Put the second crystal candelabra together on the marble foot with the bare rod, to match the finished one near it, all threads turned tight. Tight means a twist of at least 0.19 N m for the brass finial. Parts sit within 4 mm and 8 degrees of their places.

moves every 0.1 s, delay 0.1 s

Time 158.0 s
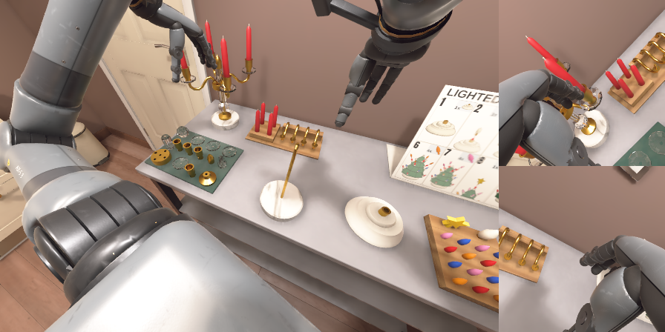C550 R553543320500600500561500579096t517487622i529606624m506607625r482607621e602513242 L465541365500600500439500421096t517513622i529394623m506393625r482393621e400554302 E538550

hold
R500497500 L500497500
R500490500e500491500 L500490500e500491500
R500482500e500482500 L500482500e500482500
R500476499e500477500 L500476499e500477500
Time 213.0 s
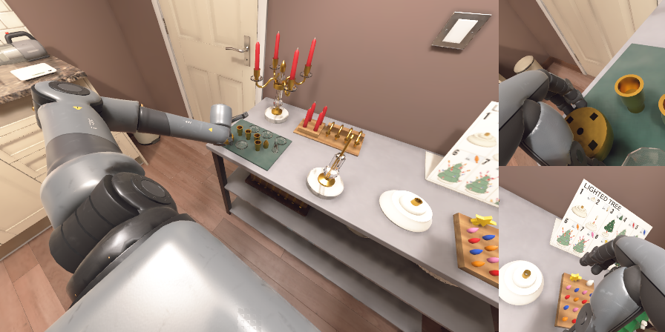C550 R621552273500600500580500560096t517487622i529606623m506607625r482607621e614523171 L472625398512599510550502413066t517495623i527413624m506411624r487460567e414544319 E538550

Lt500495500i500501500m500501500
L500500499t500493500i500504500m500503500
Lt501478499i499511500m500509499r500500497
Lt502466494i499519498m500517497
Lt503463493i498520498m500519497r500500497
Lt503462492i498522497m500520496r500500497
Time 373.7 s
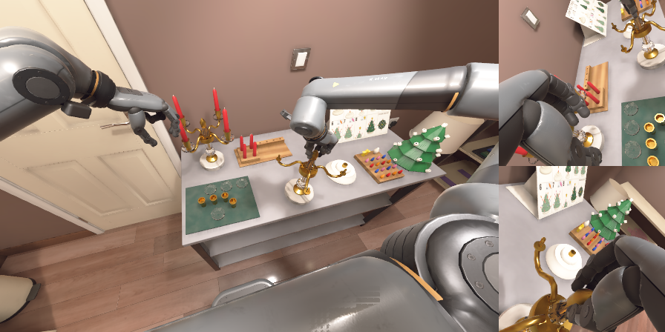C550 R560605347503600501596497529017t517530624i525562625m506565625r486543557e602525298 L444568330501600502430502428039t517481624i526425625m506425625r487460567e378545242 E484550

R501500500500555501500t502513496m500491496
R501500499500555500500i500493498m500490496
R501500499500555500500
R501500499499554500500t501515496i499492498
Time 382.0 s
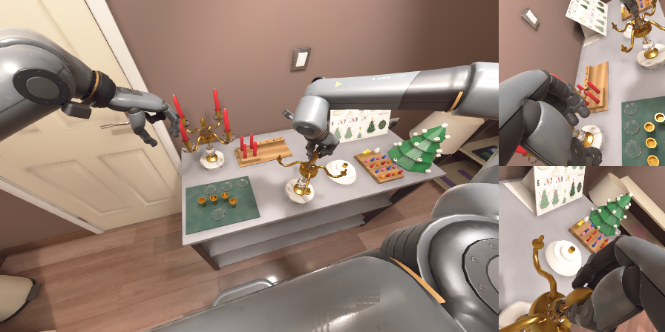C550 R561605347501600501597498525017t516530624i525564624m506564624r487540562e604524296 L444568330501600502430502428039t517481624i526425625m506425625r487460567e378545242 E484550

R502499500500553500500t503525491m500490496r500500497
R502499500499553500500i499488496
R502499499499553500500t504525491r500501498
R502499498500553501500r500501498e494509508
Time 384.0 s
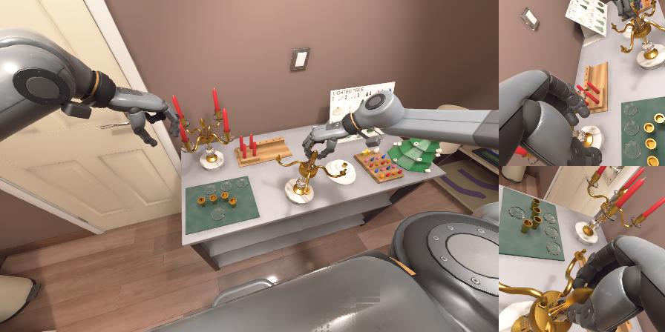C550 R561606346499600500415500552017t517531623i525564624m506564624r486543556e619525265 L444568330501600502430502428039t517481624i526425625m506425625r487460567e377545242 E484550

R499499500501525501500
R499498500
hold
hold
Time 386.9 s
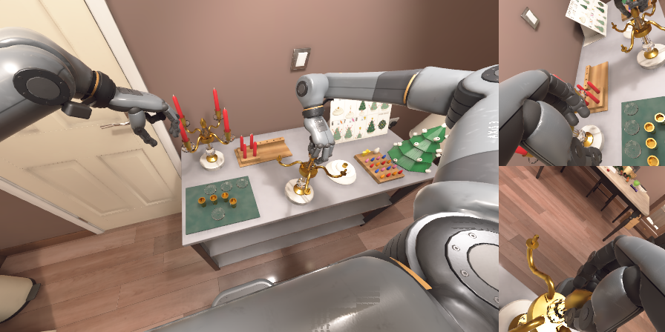C550 R561605347500600498553499415026t517525624i525568624m506568624r487540567e596530305 L444568330501600502430502428039t517481624i526425625m506425625r487460567e378545242 E484550

R500500501501447499500
R500500501501447499500
R500500500501447499500e511487485
R500500500501448499500
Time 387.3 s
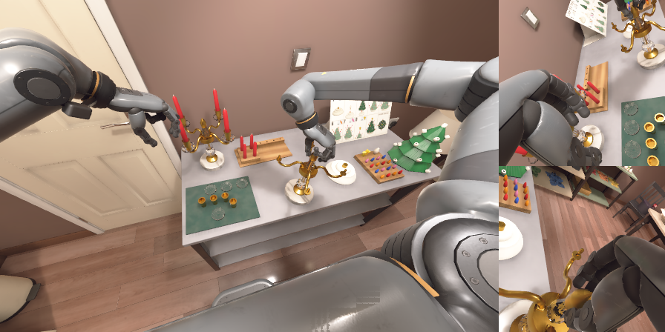C550 R561606347501600499598499479027t517525624i525568624m506568624r487540567e599525301 L444568330501600502430502428039t517481624i526425625m506425625r487460567e378545242 E484550

R499499500501448500500
R499499499501448500500
R500500499501449500500
R500500499501452500500
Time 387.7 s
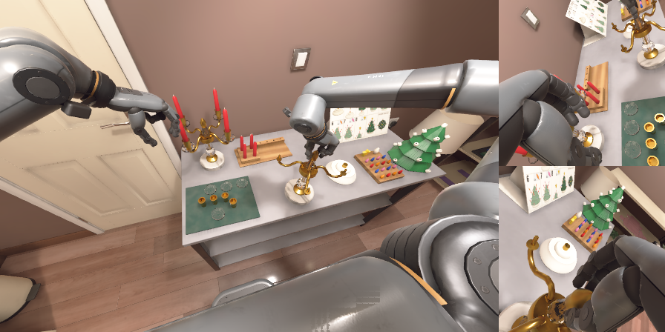C550 R561605347501600501584499554027t517525624i525568624m506568624r487540567e610523287 L444568330501600502430502428039t517481624i526425625m506425625r487460567e378545242 E484550

R500500499500458500500
R500499499500475500500
R500499500501492500500
hold
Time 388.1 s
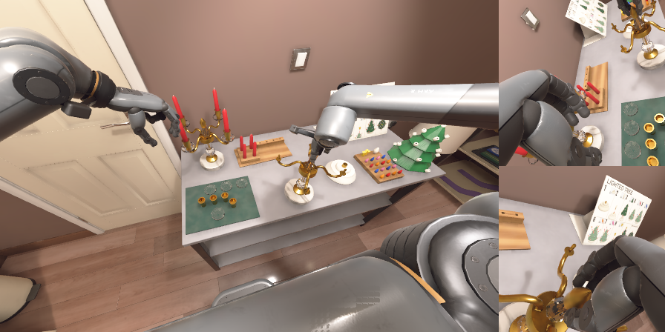C550 R560605347501600501548498588026t517525624i525568624m506568624r487540567e616525276 L444568330501600502430502428039t517481624i526425625m506425625r487460567e377545242 E484550

hold
Rt500504500i500499501m500498501
R501500500500501500500t500506500i500497501m500496501
R501500500500502500500i500496500m500495500
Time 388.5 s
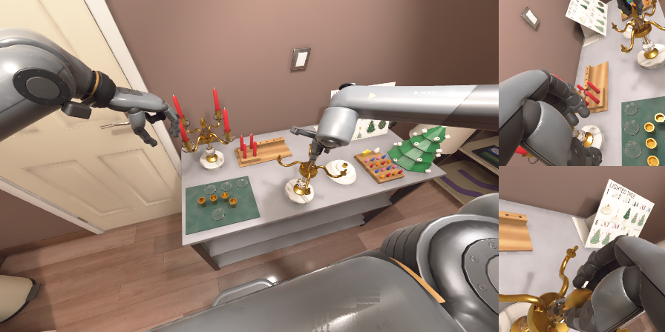C550 R561605346501600502549498587024t517527624i525567625m506567625r487540567e616524276 L444568330501600502430502428039t517481624i526425625m506425625r487460567e378545242 E484550

R501500500500504500500t500502499i500499499m500499499
R500500501500516500500t500509497i500496499m500497498r500500499
R500501501500530501500t501519494i499492498m500493497r500500497
R500501501500542501500t503529489i499487496m500488495e475495540
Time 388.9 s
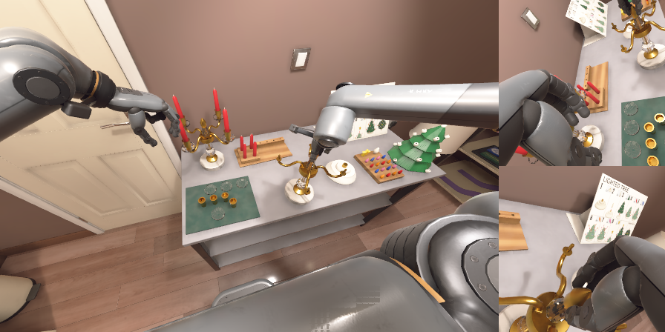C550 R561605347501600502563498578019t516529623i525565624m506564624r487540566e613524283 L444568330501600502430502428039t517481624i526425625m506425625r487460567e377545242 E484550

R500500501499550500500t505534486i499484495m500486494r500500497
R500500501499553499500t506533486i499484494r500500497
R500500501499553500500t506533486r500500497
R501500501500553500500t506531488i499485495r500500497
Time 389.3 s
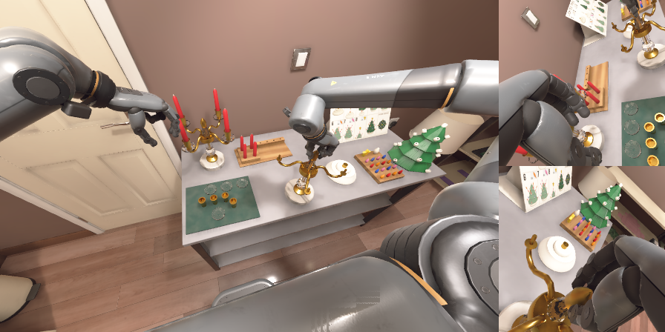C550 R561605346502600500599498515016t515531623i525564624m506562623r487540562e601524299 L444568330501600502430502428039t517481624i526425625m506425625r487460567e378545242 E484550

R501500501500553500500t506528489i499486495m500488495r500500497
R501500501499553500500t506526490i499488496m500490496e488510514
R501500500499553501500t506524492i499489497m500491497r500501498
R501500500500553500500t505522493i499490497m500492497r500501498
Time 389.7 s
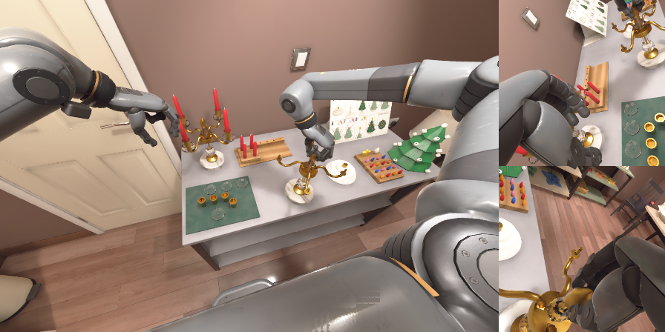C550 R561605347501600499580498441016t516530623i525564624m506562624r487540559e596529305 L444568330501600502430502428039t517481624i526425625m506425625r487460567e378545242 E484550

R501500500500553500500t505520493e503509500
R502500500500553501500t504519494i499490497m500493497r500501499
R502500499500554501500t504518494i499491497
R501500499500553501500i499490497r500501499
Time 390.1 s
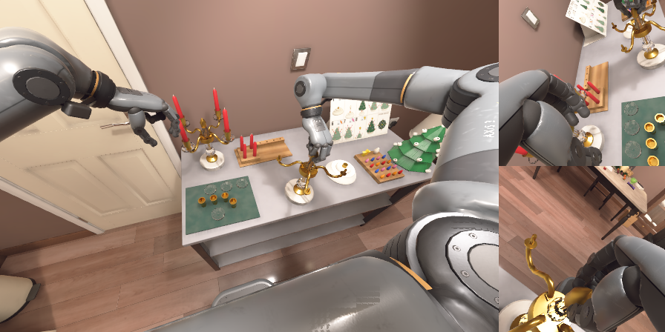C550 R561605347501600499514498401017t517530623i525565624m506562624r487542557e599533304 L444568330501600502430502428039t517481624i526425625m506425625r487460567e378545242 E484550

R501500499500553501500t504519494r500501499
R501500499500553501500t504521493i499489497m500492497e522496476
R501500498500553501500t504523492i499488496m500491496
R501500498500554501500
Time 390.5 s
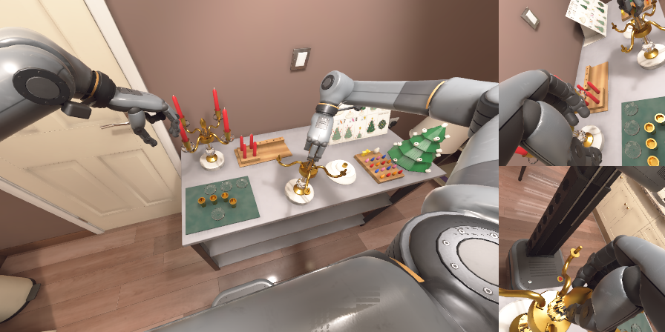C550 R561606347500600499440499420017t517530623i525565624m506562624r486543556e608532294 L444568330501600502430502428039t517481624i526425625m506425625r487460567e377545242 E484550

R501500498500554501500
R500500498500553501500
R500500498500553501500
R500500498500553501500
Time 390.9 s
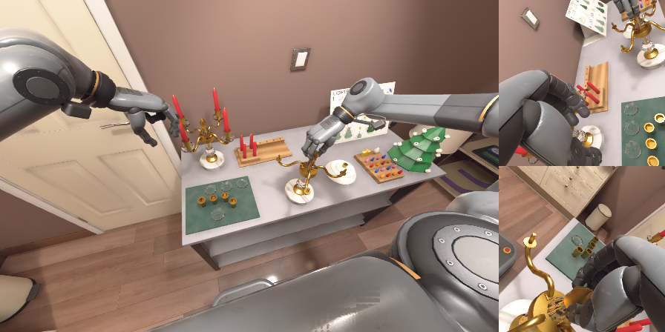C550 R561606347499600500401499487017t517530623i525564624m506562623r486543556e617529277 L444568330501600502430502428039t517481624i526425625m506425625r487460567e377545242 E484550

R499500498500553501500
R499500498500549501500
R499500499501542501500
R498499499501526501500
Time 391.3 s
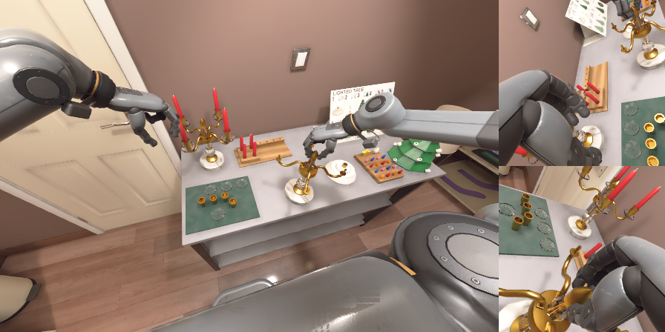C550 R561606347499600500419499558017t517530623i525565624m506562623r486543556e620525263 L444568330501600502430502428039t517481624i526425625m506425625r487460567e377545242 E484550

hold
Rt504524491
hold
Rt503518494i499491497m500493497
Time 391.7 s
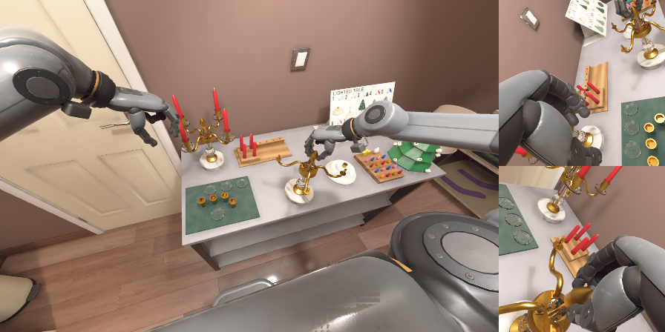C550 R561606346499600501428498569017t517530623i525565624m506562624r486543556e620524261 L444568330501600502430502428039t517481624i526425625m506425625r487460567e377545242 E484550

Rt501506498i500497499m500497499
Rt500499500i500501500m500501500
R499500499500499500500t500499500
R499500499500498500500t500499500i500502500m500502500
Rt500499500i500503500m500502500
R499500500500499500500t501499500m500502500
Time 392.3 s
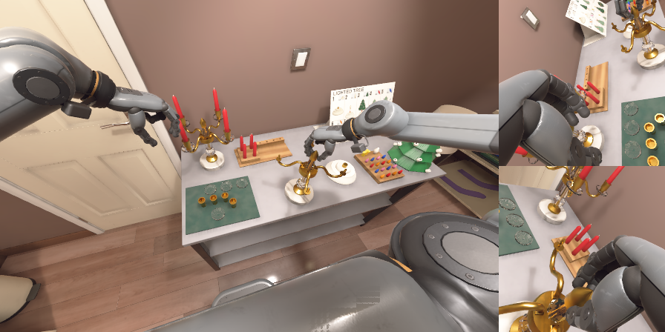C550 R561606346499600501427499568022t516527623i525566624m506564624r486543556e620524262 L444568330501600502430502428039t517481624i526425625m506425625r487460567e377545242 E484550

Rt501499500i500501500
R500500500500497500500i500499500
R501499500500484500500
R501500500501469500500
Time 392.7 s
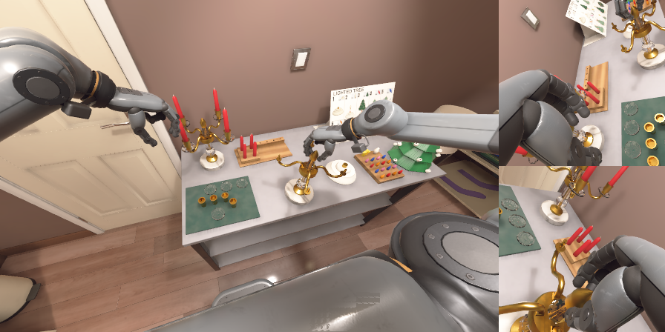C550 R561606346499600501423499564024t517526623i525568624m506566624r486543556e620525263 L444568330501600502430502428039t517481624i526425625m506425625r487460567e377545242 E484550

R500500500501458500500t500499500m500501500r500499503
R500501501500451500500
R500500501500448500500r500499504
R500500501500448500500m500501500r500499505e484508543
